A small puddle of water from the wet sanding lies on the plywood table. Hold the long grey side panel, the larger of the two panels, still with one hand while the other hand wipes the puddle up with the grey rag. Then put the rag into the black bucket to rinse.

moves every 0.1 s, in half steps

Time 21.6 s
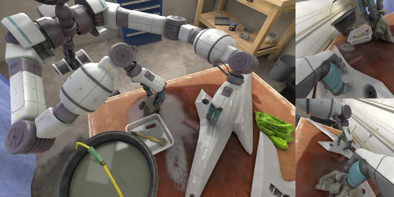C552 R498633352500600500592500462000t521543653i529563655m506563654e384622302 L565655342499600499554502584044t521474653i530410654m506410654e530607460

hold
R501476496499500502500 L502486501t500504500i500497500m500498500
R502450494 L501462503t500508500i500494500m500495500e505476506
R502420492497500503500 L503436509t500510500i500491500m500491500
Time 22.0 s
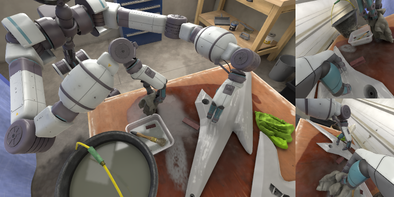C552 R498627351499600500592501462000t521543653i529563655m506563654e386620301 L566650342499600499554502584052t521479653i530406654m506406655e530605460

R499402491496500505500 L504426520t500510500i500490500m500490500
R499392485496500507500e532422500 L507422532t500509500i500490500m500490500
R498394474493500508500e522412497 L511426543
R496400459493500510500e505390491 L515428551t500503500
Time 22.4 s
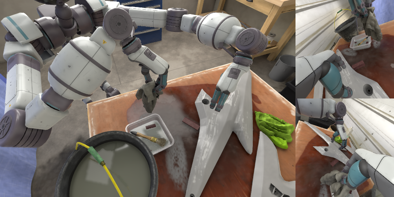C552 R497605347494600495592504462000t521543653i529563655m506563654e391605301 L567634349499600498554502584073t521489653i530395655m506396655e532598465

R493404449492500512500e491388489 L517434554
R490408438489500513500e483380493 L513444544
R488416433489500513500e478396495 L509460532
R490418427489502513500e477394501 L503480516
